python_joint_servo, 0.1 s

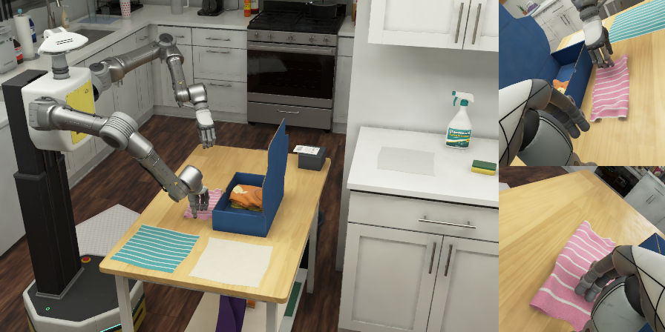R joints 91 41 -135 82 10 27 65, 638 -115 30, 0 -4 -100, 2 100 -4, 47, tips 13 19 134, 25 83 136, 6 82 135, -11 83 132. L joints 85 79 -102 126 75 -27 16, 574 231 172, 0 0 -100, -57 82 0, 40, tips 14 -23 134, 25 -79 135, 7 -79 135, -11 -79 131. Torso joints 741. Base. Camera 1264 -2031 1245, -19 87 -45, 98 21 0
right.servo_j([1.587, 0.714, -2.360, 1.423, 0.180, 0.471, 1.142])
right.gripper.move(0.047)
right.move_thumb(0.013, 0.019, 0.134)
right.move_index(0.025, 0.083, 0.136)
right.move_middle(0.006, 0.082, 0.135)
right.move_ring(-0.011, 0.083, 0.132)
left.servo_j([1.481, 1.381, -1.773, 2.197, 1.315, -0.465, 0.275])
left.gripper.move(0.040)
left.move_thumb(0.014, -0.023, 0.134)
left.move_index(0.025, -0.079, 0.135)
left.move_middle(0.007, -0.079, 0.135)
left.move_ring(-0.011, -0.079, 0.131)
torso.move(0.741)
base.move(0.000, 0.000, 0.000)

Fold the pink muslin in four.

right.servo_j([1.581, 0.710, -2.358, 1.417, 0.181, 0.471, 1.139])
left.gripper.move(0.039)
left.move_ring(-0.011, -0.078, 0.131)
